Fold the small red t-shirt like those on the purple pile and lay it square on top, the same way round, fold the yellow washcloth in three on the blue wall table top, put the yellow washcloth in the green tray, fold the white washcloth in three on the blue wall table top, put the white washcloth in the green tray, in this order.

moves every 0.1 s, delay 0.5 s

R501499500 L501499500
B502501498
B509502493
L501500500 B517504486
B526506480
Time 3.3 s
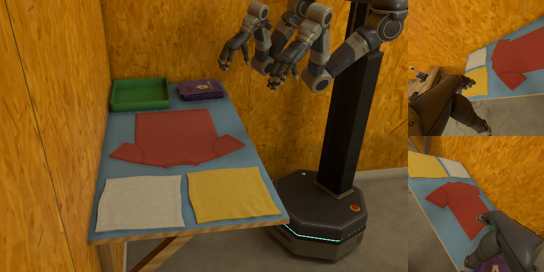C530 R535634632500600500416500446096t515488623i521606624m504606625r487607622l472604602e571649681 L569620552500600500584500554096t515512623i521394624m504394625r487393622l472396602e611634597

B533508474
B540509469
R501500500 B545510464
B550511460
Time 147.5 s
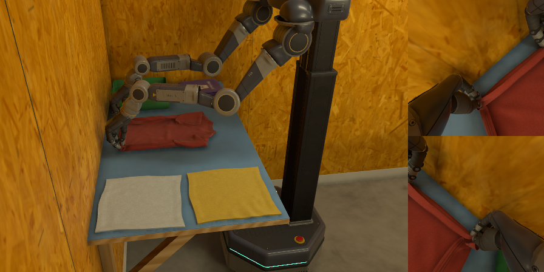C530 R412683609504600501403504474000t511546623i520554626m504556626r488548622l472550609e508637645 L420683556503600500600497504000t514460626i521447626m505447625r487453622l473451609e522637546

hold
hold
hold
Rt507525487i499483492m501491495r500501500l500501500 Lt504467484i499518492m500508496r500499500l500499501
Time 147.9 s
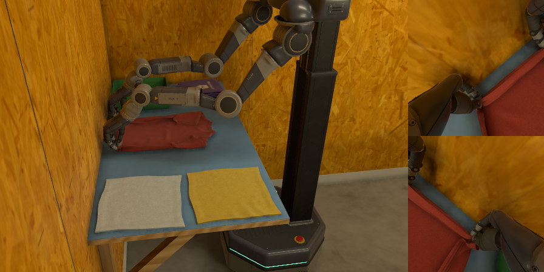C530 R410684609497600499403497475000t511546623i520554626m504556626r488548622l472550609e510638645 L418684555497600500600503504000t514459626i521447626m505447625r487453622l473451609e524638546

Rt505510495i500492496m501496497r500506500l500505500 Lt503482492i500506497m499502498r500493500l498494501
Rt504493500i501502499m500502499r500510500l500512501 Lt501501498i501497499m499495500r500488500l499489500
Rt504487502i501506500m500504500r500507500l500510500 Lt501508499i501491500m500493500r500491500l500488500
Rt504486502i500506500m500504500r500508500l500505499 Lt501510500i500494499m500493501r500492500l501494500
Rt502490501i500505500l501503499 Lt500508500i500496499m500496500l501496500
Rt500497500i500501500 Lt500503500i500500499m500499500
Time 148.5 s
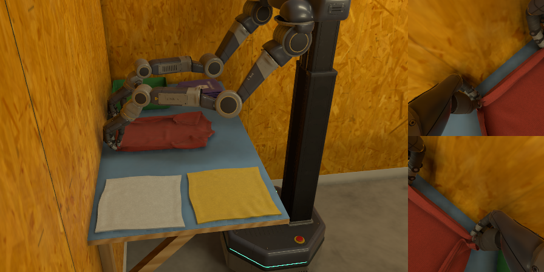C530 R410684609497600499403497475000t511546623i520555626m504557626r488549622l472551609e510638645 L418684555497600500600503504000t514459625i520446627m505447625r487452622l472450609e523638546

Rt500501500
Rl500501500 Lt500499500
Rt500501500
R501499500499500502500 L500499500500500502500
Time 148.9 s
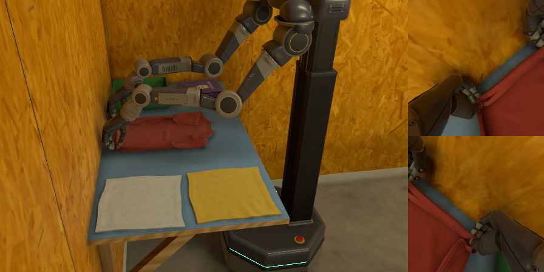C530 R410684609497600499403497475013t515533624i521561625m504561626r488559622l472561609e510638645 L418684555497600500600503504013t515467624i521439626m504439625r487440621l472439609e523638546

R499499500499500505500 L499500500500500505500
R499500500498500507500 L499500500499500508500
R499499500498500509500 L499499500499500510500
R499499501498500510500 L499498500500500510500
R499498500497500511500 L499498500500500511500
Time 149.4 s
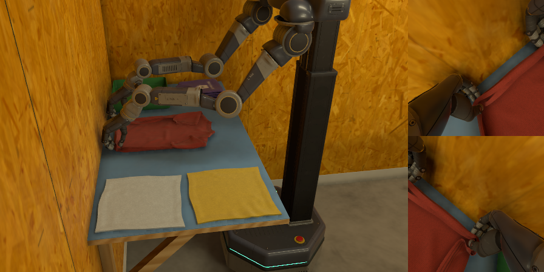C530 R410684609497600499403497475014t515533624i521561625m504561626r487562622l473563609e510639645 L418684555497600500600503504014t515468624i521439625m504439625r487439622l473437609e524638546

R499491500497500512500 L500491500499500512500
R500479500497500511500 L501479500499500511500
R505468501 L504467500
R511462502500500498500 L511462502500500498500
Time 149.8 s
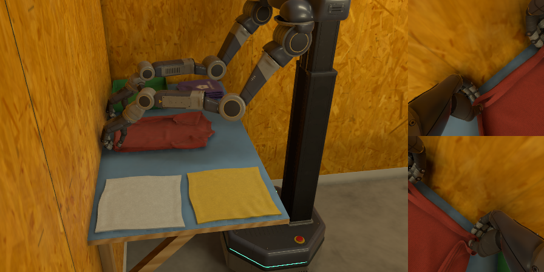C530 R408684609485599496404485475014t515533624i521561625m504561626r487562622l473563609e514643647 L416684555484599499599516504014t515467624i521439625m504439625r487439622l473437609e529642546

R517464502502500493500 L517464503501500493500
R521471503502500492500 L521471503501500492500
R524478505502500492500 L525478502500500492500
R527482507502500492500 L528483500500500492500
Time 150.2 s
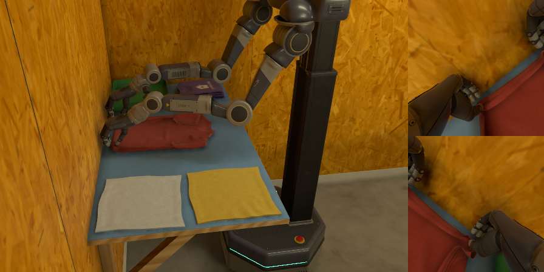C530 R408675609470595492408469476014t515533624i521561625m504561626r487562622l473563609e519647649 L416675555469595498595531504014t515467624i521439625m504439625r487439622l473437609e534646545

R530486508502500493500 L531487500500500492500
R530490509502499494500 L532490499500500493500
R529494509502499494500 L530493499500500494500
R527496509501500495500 L528497499501500495500
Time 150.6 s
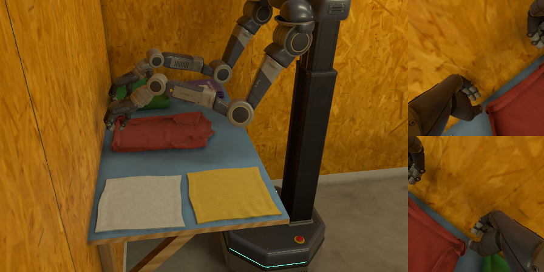C530 R417662610479598495405479476014t515533624i521561625m504561626r487562622l473563609e519647648 L425662556478598499598522504014t515467624i521439625m504439625r487439622l473437609e534646544

R520499506501500496500 L521499499501500496500
R509500503
R502500501 L502500500
hold
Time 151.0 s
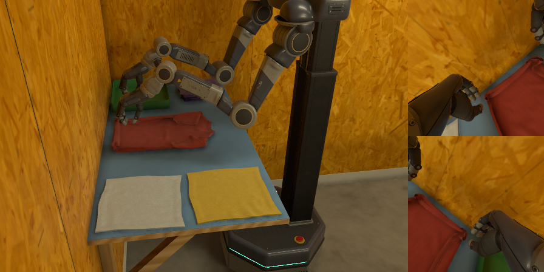C530 R430657614488599497404487475014t515533624i521561625m504561626r487562622l473563609e523649649 L438657555488599499599512504014t515467624i521439625m504439625r487439622l473437609e538648544

L501499501
R501500499500499500500t500492500i500508500m500508500r500508500l500509500 L504499502l500499500
R501501497500496500500t500483500i500517500m500513500r500512500l499515500 L510499505500501500500
R501502495501493501500t500477500i500521500m500517500r500518500l498522500 L514500507500502499500
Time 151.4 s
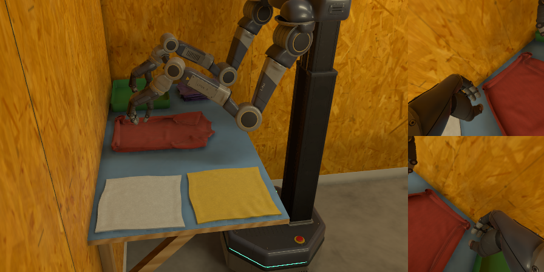C530 R435657616491600498404491475014t515533624i521561625m504561626r487562622l473563609e525650650 L444657555491600500599509505014t515467624i521439625m504439625r487439622l473437609e540649544

R501502494501491501500t500474500i500525500m500520501r500521501l500521499 L516500508499502499500
R501503493501490501500t500475500i500526500m500525501r500527500l500520496 L517500510500502500500
R500503492501490501500t500480499i500519499m500523500l502514494 L519501511500502500500
R501503491501489501500t500488498m500517499r500513499l501509495 L520501511500502499500e511505500
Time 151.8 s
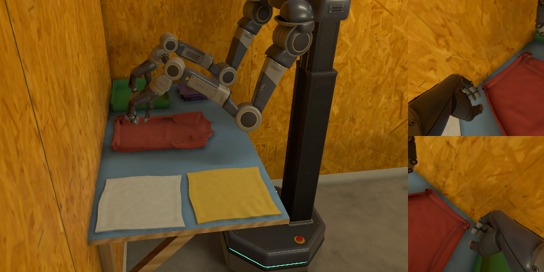C530 R435658615492600498404491472029t515525624i521569626m504569626r487569622l472572609e524650650 L445657556491600500600509504014t515467624i521439625m504439625r487439622l473436609e541650544

R501503491501488501500i500504499r500508499l500507497 L521501511500503499500
R500504491501487502500l499506497 L522501512500503499500
R500504490501487502500m500501499 L523502513500502499500
R500505490501487501500r500501500 L523503514500503499500
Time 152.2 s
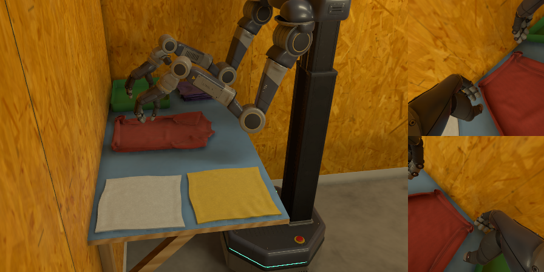C530 R434659612490600498410491458092t515493625i521602625m504598627r487599623l472597606e524650650 L453658560492600500600508501014t515467624i521439625m504439625r487439622l472436609e546653546

R500505489501486501500 L523503514500503499500
R500505489502485502500 L524503514500503499500
R499505489502485502500 L524504515500503499500
R499505488501486502500 L524505515500503499500
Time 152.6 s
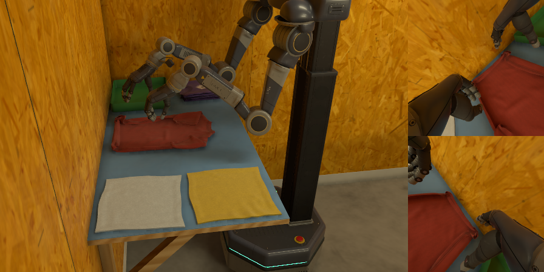C530 R434661608489599498418490443096t515488623i521605624m504606626r487606622l472604603e522649651 L461658565493600500600507497014t515467624i521439625m504439625r487439622l472436609e552656548

R499506488501486502500 L524505515500503499500
R499506488502485503500 L524505516500503499500
R499504488502485503500 L524506516500503499500
R499504487502485503500 L525507517500503499500
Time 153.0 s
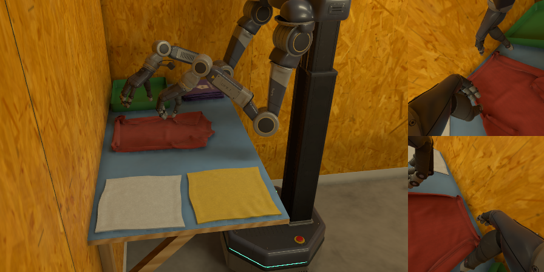C530 R434663603487599499433490426096t515488623i521606624m504606625r487607622l472604602e519648651 L471660571494600501600506493014t515467624i521439625m504439625r487439622l472436609e560658551

R499504487502485503500 L525508518499502499500
R499504487502486503500 L525510518499502499500
R498504487502486503500 L524511518500503499500
R498505488502486503500 L522512517500503499500
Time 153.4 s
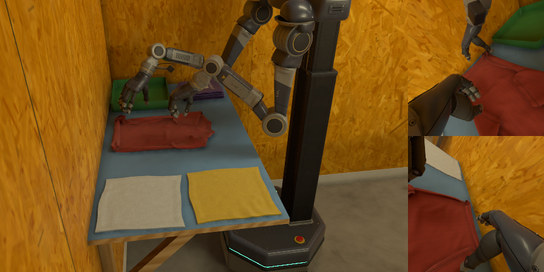C530 R433666597484599498452490413096t515488623i521606624m504606625r487607622l472604602e516645651 L482663578495600501599505488014t515467624i521439625m504439625r487439622l472436609e570660555

R499506489502486503500 L519513515500503499500
R499507490501487503500 L515514512500502499500
R498507491501488503500 L512515510500502499500
R499508492502488503500 L510516508
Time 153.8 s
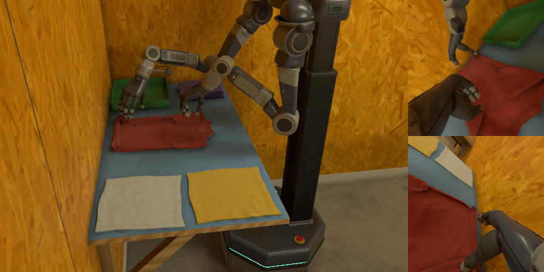C530 R431668591480598497473492404096t515488623i521606624m504606625r487607622l472604602e511641649 L492667585496600500599504485014t515467624i521439625m504439625r487439622l472436609e582660559

R500509493502489502500 L508517506
R500513494501491502500 L506518505
R500520494501494502500 L504518503
R500523496501497502500 L503518501
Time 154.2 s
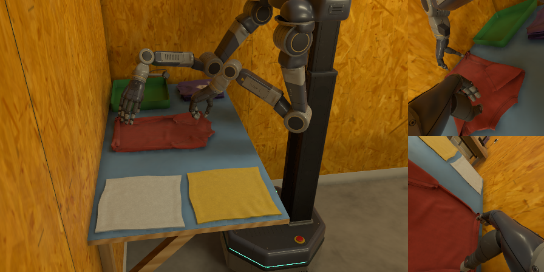C530 R430672586476597495497494400096t515488623i521606624m504606625r487607622l472604602e507637647 L501674592498600500598502480014t515467624i521439625m504439625r487439622l472436609e591659561

R499522498 L502516500
R498516500 L501510501
R499507500 L501504501
hold
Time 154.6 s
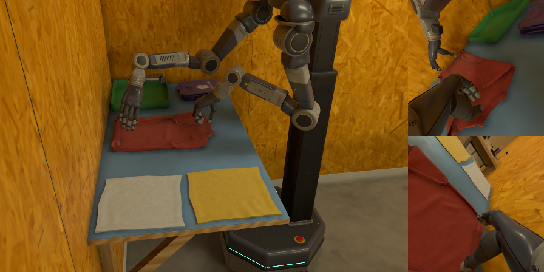C530 R429678583474596495511497401096t515488623i521606624m504606625r487607622l472604602e505633645 L503682594498600500598502480014t515467624i521439625m504439625r487439622l472436609e598657563

hold
Lt500501500
L502500500
L504501501
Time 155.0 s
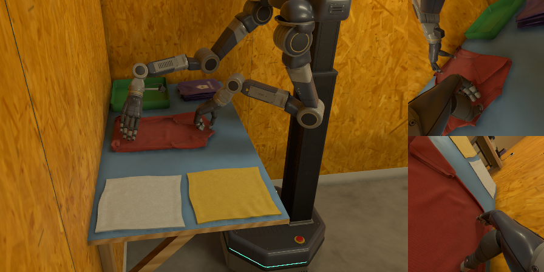C530 R428686582474596495512498401096t515488623i521606624m504606625r487607622l472604602e504632644 L503687594498600500598502480014t515467624i521439625m504439625r487439622l472436609e601656564

R500499500 L506501501t500501501
L508501501
R499499500 L510501501
L510501502t500503501
R500499500 L510501502
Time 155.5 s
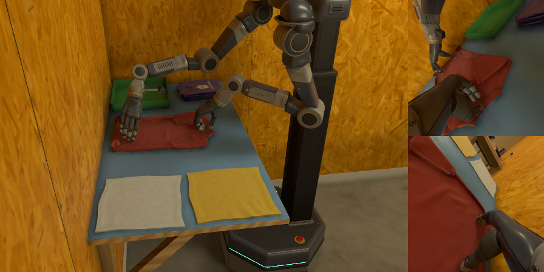C530 R428686582473596495512498401096t515488623i521606624m504606625r487607622l472604602e504632644 L503687594498600500598502480013t515467624i521439625m504439625r487439622l472436609e601656564

R499499500 L511501502t500504501
L512501501e513494505
R499499500 L513501501t500505500
L513501502
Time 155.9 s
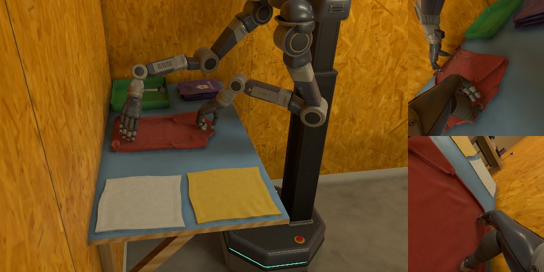C530 R428686582473596495512498401096t515488623i521606624m504606625r487607622l472604602e504631643 L507687595498600500598502480012t515465624i521439625m504439625r487439622l472436609e605654564

R499499500 L513501502
L513501502t501504501
R499499500 L513501502t501502501i500499500r500502500l500503500
R499499500 L513501502t501496500i500501500m500501500r500505500l500506500
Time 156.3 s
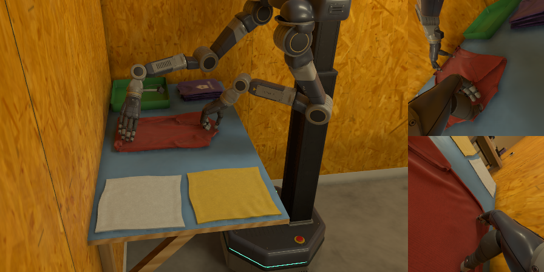C530 R427686582473596495512498401096t515488623i521606624m504606625r487607622l472604602e503630643 L511686595498600501598502480012t515466624i521439625m504439625r487439622l472436609e611651566

R499499500 L512501502t501494498i500503499m500502499
R499499500 L512501502t501496499r500504500
L512500502t500499500i500501500l500502500
R500499500 L511500502t500502501
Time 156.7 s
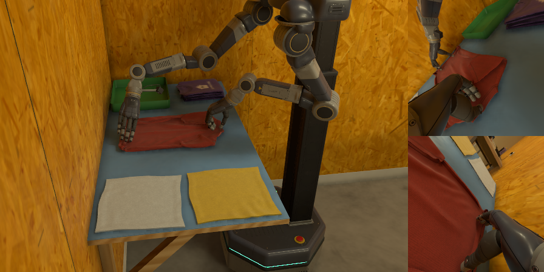C530 R426686582473596495512498401096t515488623i521606624m504606625r487607622l472604602e502629643 L516687596498600501598502480014t515468624i521439625m504439625r487439622l472436609e616648566

R499500500 L511500502
L511500502
R500499500 L509500501t500502501m500500501r500501500
R500499501 L508500501t500503501
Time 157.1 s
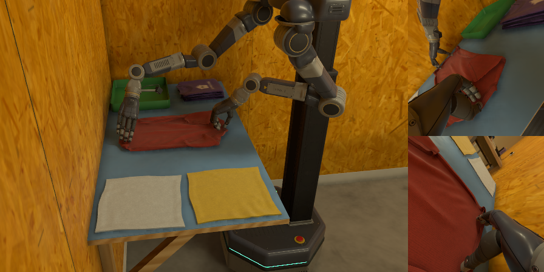C530 R425686581473596494512498401096t515488623i521606624m504606625r487607622l472604602e501628642 L522687597498600500598502480006t516462623i521441624m504441624r487444622l472442609e622644566

L507500501
R500499501 L506500501m500501500l500501500
hold
R501499500
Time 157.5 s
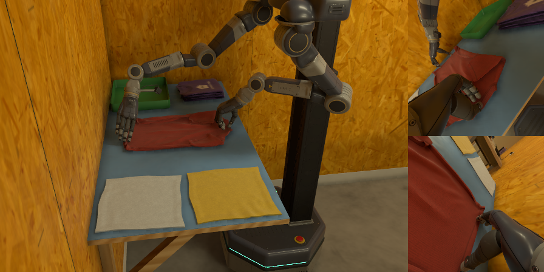C530 R425686581473596495512498401096t515488623i521606624m504606625r487607622l472604602e500626642 L526687598498600501598502480008t515463623i521441625m504441625r487445622l472443609e626641565

hold
hold
Lr500501500
Rt500503501i500494501m500496500r500497500l500498501
